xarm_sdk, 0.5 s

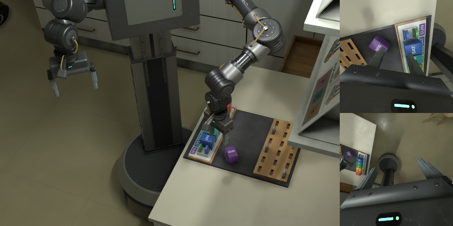R 542 -327 521, 0 0 -100, 0 -100 0, 110. L 507 141 104, 0 0 -100, -88 -48 0, 61. Base. Camera 1781 -226 1606, -69 10 -71, 22 97 -7
right.set_servo_cartesian([542.3, -327.1, 520.6, -180.0, 0.0, 0.0])
right.set_gripper_position(850)
left.set_servo_cartesian([506.6, 141.0, 103.9, -180.0, 0.1, -61.2])
left.set_gripper_position(469)
base.move(0.0, 0.0, 0.0)

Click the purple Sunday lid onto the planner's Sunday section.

right.set_servo_cartesian([542.3, -326.8, 520.7, -180.0, 0.0, 0.0])
left.set_servo_cartesian([550.4, 178.7, 78.7, -180.2, -0.1, -89.5])
base.move(-0.1, 0.0, 0.0)
